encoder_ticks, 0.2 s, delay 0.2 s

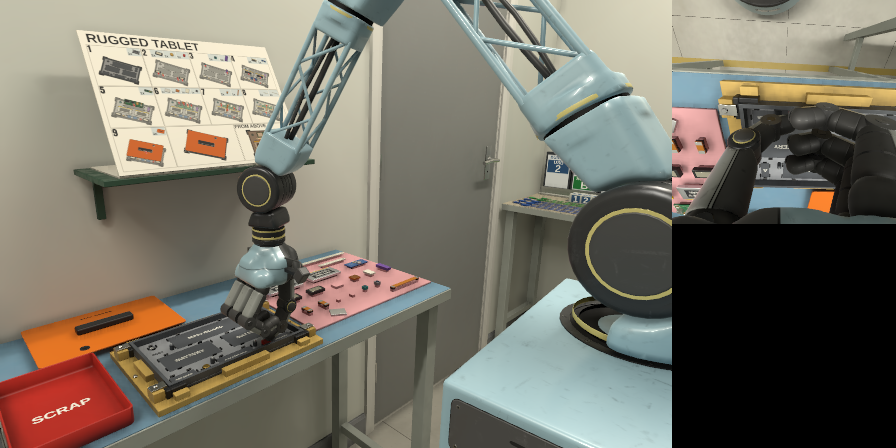R joints 6 35 16 119 -19 28 -61, 621 75 44, 1 1 -100, 8 100 1, 0, tips 0 5 172, 30 14 133, 0 15 132, -30 14 133. Torso joints 479. Base. Camera -9 570 461, 66 -71 -25, -73 -68 0
2115,2446,2233,3399,1830,2368,1357,0,0,5,172,30,14,133,0,15,132,-30,14,133,479,0,0,2048

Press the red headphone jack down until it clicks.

2111,2449,2232,3399,1829,2367,1362,0,0,-2,178,30,14,133,0,15,132,-30,14,133,478,0,0,2048
